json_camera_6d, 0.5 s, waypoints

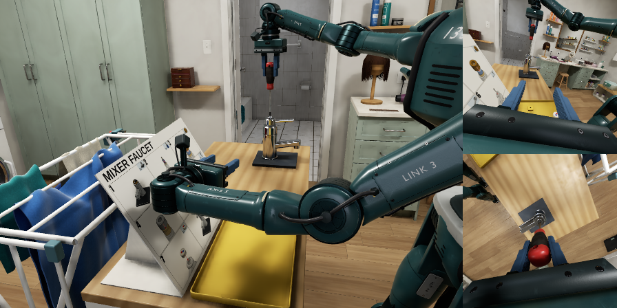R 146 -303 1211, 4 94 35, -85 -15 50, 33. L -20 19 786, 48 -27 83, 88 15 -45, 56. Base. Camera 508, -3 -93 -36
{"right": {"position": [0.146, -0.303, 1.211], "rotation": [-0.523, 0.319, -0.791, -0.852, -0.151, 0.502], "gripper": 0.033}, "left": {"position": [-0.020, 0.019, 0.786], "rotation": [0.002, -0.950, -0.313, 0.877, 0.152, -0.455], "gripper": 0.056}, "base": [0.000, 0.000, 0.000]}

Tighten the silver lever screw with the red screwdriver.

{"right": {"position": [0.146, -0.297, 1.213], "rotation": [-0.130, 0.353, -0.927, -0.991, -0.010, 0.135], "gripper": 0.001}, "left": {"position": [-0.020, 0.019, 0.786], "rotation": [0.002, -0.950, -0.313, 0.877, 0.152, -0.455], "gripper": 0.056}, "base": [0.000, 0.000, 0.000]}
